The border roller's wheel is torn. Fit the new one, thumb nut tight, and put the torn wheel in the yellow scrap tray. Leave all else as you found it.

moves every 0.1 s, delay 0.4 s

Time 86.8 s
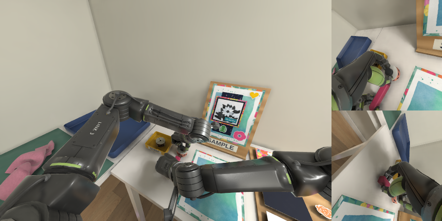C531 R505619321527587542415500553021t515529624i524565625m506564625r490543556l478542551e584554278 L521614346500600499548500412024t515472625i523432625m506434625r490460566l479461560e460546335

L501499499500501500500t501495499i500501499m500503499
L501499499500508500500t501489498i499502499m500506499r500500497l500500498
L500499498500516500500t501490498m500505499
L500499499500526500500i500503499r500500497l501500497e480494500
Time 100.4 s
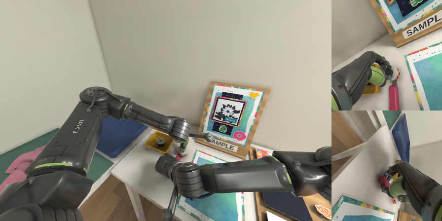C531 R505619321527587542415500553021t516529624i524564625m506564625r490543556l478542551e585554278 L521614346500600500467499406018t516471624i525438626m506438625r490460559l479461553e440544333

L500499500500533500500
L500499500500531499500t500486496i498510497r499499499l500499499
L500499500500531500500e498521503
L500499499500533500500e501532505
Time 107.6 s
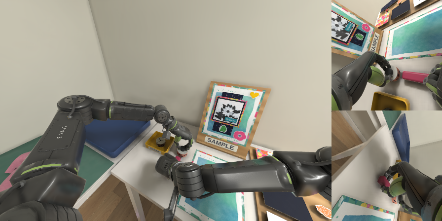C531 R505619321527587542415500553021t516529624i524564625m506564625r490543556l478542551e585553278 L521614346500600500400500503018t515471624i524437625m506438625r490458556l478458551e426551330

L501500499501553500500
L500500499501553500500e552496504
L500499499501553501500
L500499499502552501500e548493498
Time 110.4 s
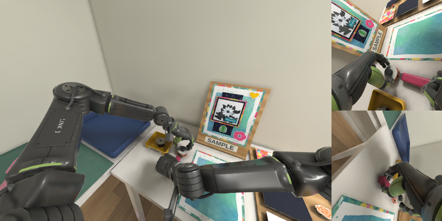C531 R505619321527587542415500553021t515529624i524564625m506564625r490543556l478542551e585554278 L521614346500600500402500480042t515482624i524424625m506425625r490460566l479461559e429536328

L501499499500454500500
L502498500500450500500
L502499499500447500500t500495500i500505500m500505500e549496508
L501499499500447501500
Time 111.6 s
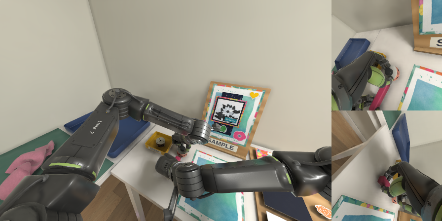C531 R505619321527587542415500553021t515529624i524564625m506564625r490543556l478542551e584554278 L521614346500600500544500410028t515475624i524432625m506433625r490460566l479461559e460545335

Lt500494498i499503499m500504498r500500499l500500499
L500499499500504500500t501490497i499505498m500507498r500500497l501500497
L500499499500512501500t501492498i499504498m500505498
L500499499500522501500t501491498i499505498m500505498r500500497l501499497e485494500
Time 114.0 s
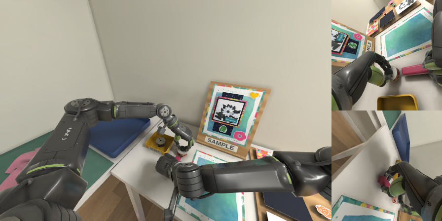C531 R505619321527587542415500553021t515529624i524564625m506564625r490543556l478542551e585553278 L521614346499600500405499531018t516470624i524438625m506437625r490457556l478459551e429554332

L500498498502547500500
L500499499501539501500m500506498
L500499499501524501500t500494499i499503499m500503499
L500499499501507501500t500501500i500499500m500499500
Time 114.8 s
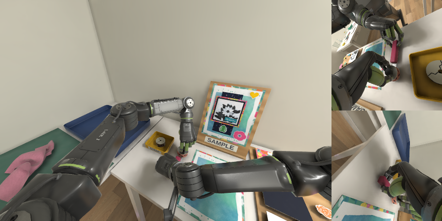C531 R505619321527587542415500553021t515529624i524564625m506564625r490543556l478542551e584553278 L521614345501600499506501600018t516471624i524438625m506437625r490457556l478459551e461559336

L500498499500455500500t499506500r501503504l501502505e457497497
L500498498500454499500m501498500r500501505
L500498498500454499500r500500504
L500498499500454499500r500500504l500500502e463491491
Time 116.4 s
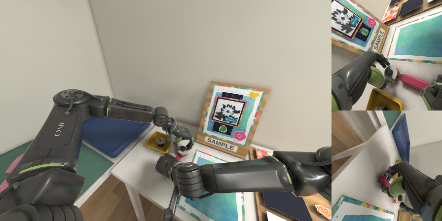C531 R505619321527587542415500553021t515529624i524564625m506564625r490543556l478542551e585553278 L521614345500600500402500480042t515482624i524425625m507425625r490460566l479461560e425544329

Lt501491499i499505500m500505499l500500499
Lt499500500i500501500m499500500r500500501l500500501
Lt500491498i500505499m500504499r500500499l500500499
Lt499498501i500504500m500504501r500500501l500500501
hold
Lt500505501i500503501m500504501r500500501
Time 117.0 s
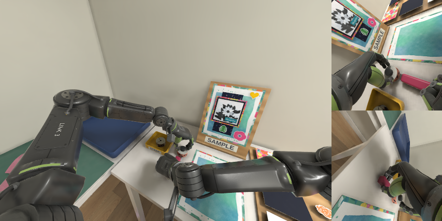C531 R505619321527587542415500553021t515529624i524564625m506564625r490543556l478542551e585553278 L521614345500600500402500480035t515478624i524427625m507427625r490460565l479461559e425544329

Li500504500m500505500
Li500505500m500505500
Li500505500m500506500
Li500505500m500500499
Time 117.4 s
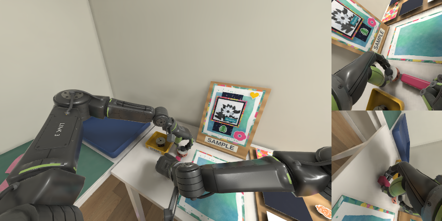C531 R505619321527587542415500553021t515529624i524564625m506564625r490543556l478542551e585553278 L521614345500600500402500480026t515473624i523432625m506432625r490460566l478461560e426544329

Li500505500m500499499
hold
Lt500493499i500503499m500505499r500500499l500500499
Lt501484496i499506497m500509497r500500497l501500497
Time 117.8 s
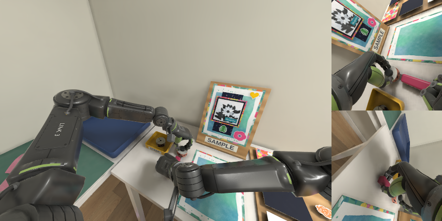C531 R505619321527587542415500553021t515529624i524564625m506564625r490543556l478542551e585553278 L521614345500600500402500480025t515477624i523437626m506437626r490460566l478461560e426544329

Lt502478494i498508496m499512496
L500499499500501500500t501485496i499506498m499509497r500500497l501499497
L501499499500507500500t501485496i499506498m499510497r500500497l501500497
L501499499500512500500r500500497l501500498
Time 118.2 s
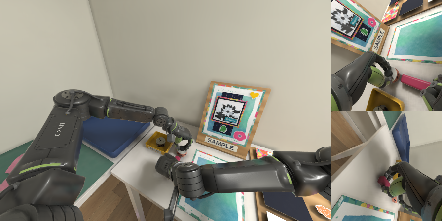C531 R505619321527587542415500553021t515529624i524564625m506564625r490543556l478542551e585553278 L521614345500600500402500480022t515476624i524441626m506437625r490460566l478461560e426544329

L500498499500514500500t500484496i499507498r500500497l500500498
L500499499501514501500m500509496r500500497l500500498
L500499499501514500500t499483495l500500498
L500499499500514500500m500510496r500499497l500499498
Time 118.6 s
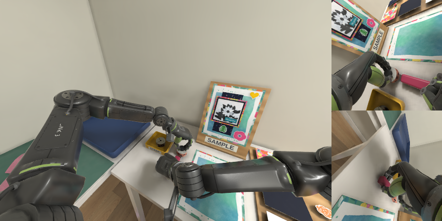C531 R505619321527587542415500553021t515529624i524564625m506564625r490543556l478542551e585553278 L521614345500600500401500484017t516473624i523442625m506439625r490460562l479460556e426545330

L500499499500514500500t498482495
L501499499500514500500t498480494i498508497m500511495l500499499
L501499499500514500500t497478493i498509496m500512495r499499499l500499499e507504503
L500499499501514500500
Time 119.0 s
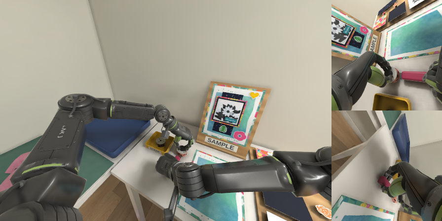C531 R505619321527587542415500553021t515529624i524564625m506564625r490543556l478542551e585553278 L521614345500600500400500506017t517473624i524443625m506439625r490460559l479461553e426549330

L500499499501514500500t496479493r499499499l500499499
L500499499500514501500r500498499
L500499499500514501500
L501499500500514500500
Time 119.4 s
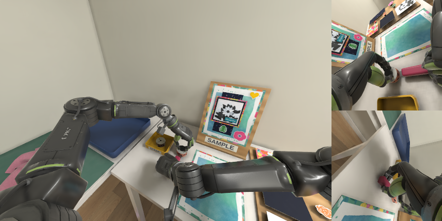C531 R505619321527587542415500553021t515529624i524564625m506564625r490543556l478542551e585553278 L522614345500600500403501526017t518473624i523442625m506440625r490459557l478459552e429552332

L501499500501514500500t494479493
L501499499501514500500
L500499499500514500500
L500499500500514500500t492479493e514499503
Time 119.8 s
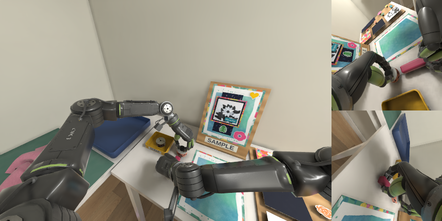C531 R505619321527587542415500553021t515529624i524564625m506564625r490543556l478542551e585554278 L521614345500600500411500546016t519472624i523443624m507440625r490457556l478458551e432554333

L500499500501515500500
Rt503523493i499488496m499489496 L501499500501513501500t491480493i499508497m499511494
L501499500
L501499500501500500500t489480493
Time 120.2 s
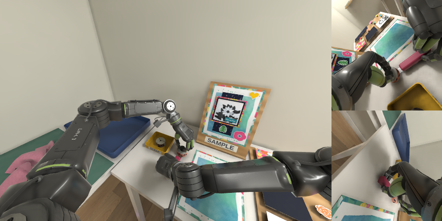C531 R505619321527587542415500553021t515529624i523564625m506564625r490543556l478542551e585554278 L521614345501600500423501563016t520472624i523443624m507440625r490457556l478458551e436556334

L500499500501491500500
L500498500500483500500
L500498500500480500500
L500499500501482500500t494488496i499504499m500509496
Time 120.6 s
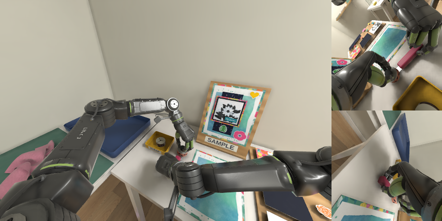C531 R505619321527587542415500553021t515529624i524564625m505564625r490543556l478542551e585553278 L521614345500600499434501575015t520471624i523443624m506440625r490457556l478458551e441555335

L501499500501489500500t500497499i500501500m500503499
Lt503501500i500498500m500499500
Lt503503500i500496500m500497500
Lt501505500i500490500m500493500r500501501l500500501
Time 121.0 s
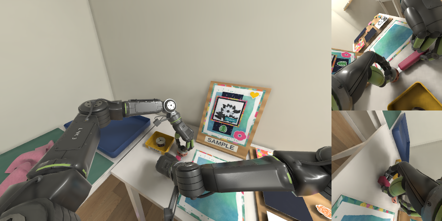C531 R505619321527587542415500553021t515529624i524564625m505564625r490543556l478542551e585553278 L521614345500600499420501560015t516471624i524443624m506438625r490457556l478458551e436555334

Lt499511500i501482501m500487500r500502504l500502504
Lt498509500i500484500m500490500l500501503
Lt498504500i500492500r500501506l501502505
Lt498499500m500499500l501500503
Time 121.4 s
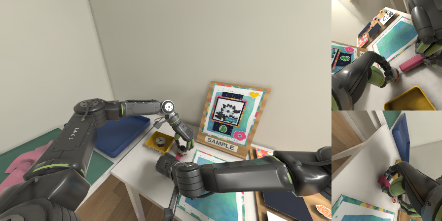C531 R505619321527587542415500553021t515529624i524564625m505564625r490543556l478542551e585553278 L521614345500600500415500553020t518474624i524441624m506436625r490457556l478458551e433554333

Li500501501r500500504l500500503
Ll500500502
Lr500500502
hold
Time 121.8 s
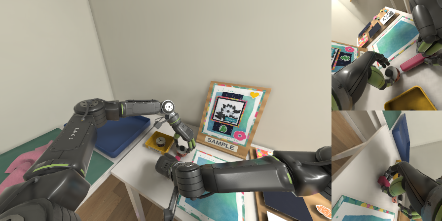C531 R505619321527587542415500553021t515529624i524564625m505564625r490543556l478542551e585553278 L521614345500600500415500553044t516483624i524424625m506425625r490459560l478460555e434554333

Lr500501501l501500501
Lr500501501
Rt502516496i499493498m500493498 L500497499t500505501i500495500m500495500
Rt501504499i500498499m500498499 L500492499
Rt500499500i500502500m500501500 L500484499t500504500l500501501
Rt500497500i500504500m500504500 L498473498500498500500e497485498
Rt500494500i500506500m500507500r500499501l500500501 L494465496500494500500
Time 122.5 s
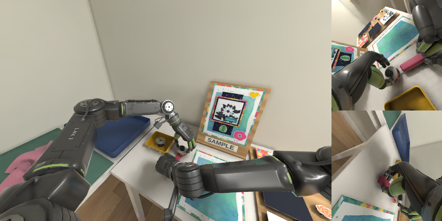C531 R505619321527587542415500553021t515529624i524564625m505564625r490543556l478542551e585553278 L521614345500600500415500553042t515482624i524425626m506425625r490460565l479460559e433554333

Rt500484499i500515500m500516499r500498504l501498503 L484461492500486500500
R500497499t500487500i500512500m500512500r500499503l501497504 L475462488500478500500
R500492499t500493500r500498506l500499504 L470465487500473500500
R501484498r500499504l500500503 L468473486499471500500
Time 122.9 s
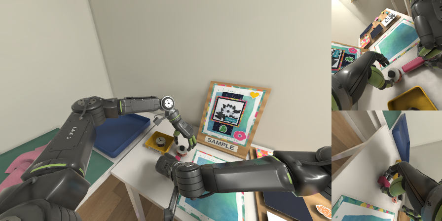C531 R505619321527587542415500553025t515526625i524566625m506566625r490543556l478542551e585553277 L521608345500600500414500551051t515486624i524420626m506420625r490460566l479461560e432551333

R504474497m501500500r500500504l500500503 L469485486499471500500
R510465494r500500502 L471494487499473500500e464502474
R522462487r500500502 L478498490499479500500
R534463482r500500502l501500501 L485498493500485500500
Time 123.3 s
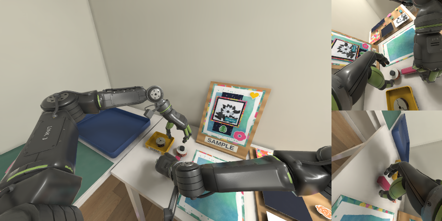C531 R505618321527587542415500553052t515513624i524580625m506580625r490541560l478540555e585552277 L511592342500600501403500523052t515486624i524420626m506420625r490460566l479461560e417545325

R541466479r500500502l501500501 L493499496500492501500
R543473477
R543484476l500499501
R540494477
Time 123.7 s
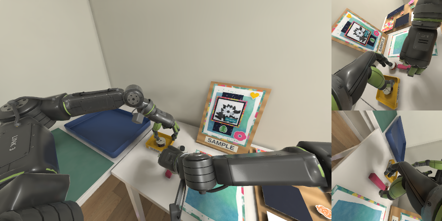C531 R510604318527587542415500553052t515513625i524580625m507580625r490541564l478540558e591542273 L499588337501600500401501485052t515486624i524420626m506420625r490460566l479461560e402545315

R532499482
R522499488
R510499494
hold
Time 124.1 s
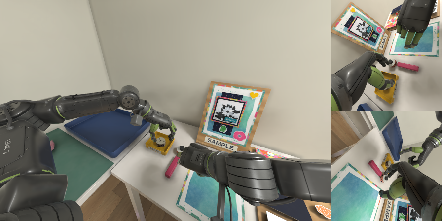C531 R528593309526587543415500553052t515513625i524580625m507580625r490541566l479539559e608535256 L497588336500600500403500478052t515486624i524420626m506420625r490460566l479461560e400546313

R501499499
hold
hold
hold
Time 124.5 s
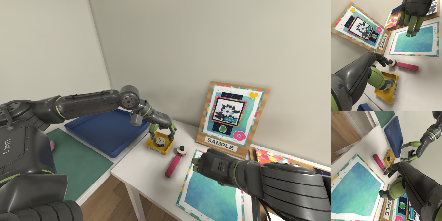C531 R538593304526587542415500553052t515513625i524580625m507580625r490541566l478539560e616536246 L496588337500600500403500478052t515486624i524420626m506420625r490460566l479461560e399546314

hold
hold
hold
hold
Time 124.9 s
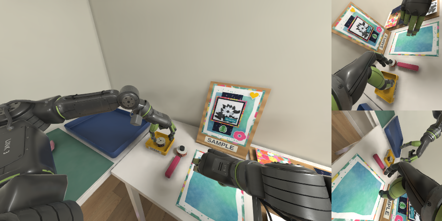C531 R538593304526587542415500553052t515513625i524580625m507580625r490541566l478539560e616536245 L496588336500600500403500478052t515486624i524420626m506420625r490460566l479461560e400546313

hold
hold
hold
hold
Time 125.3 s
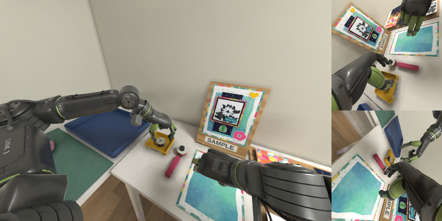C531 R538593304527587542415500553052t515513625i524580625m507580625r490541566l478539560e616536245 L496588336500600500403500478052t515486624i524420626m506420625r490460566l479461560e400546313

done
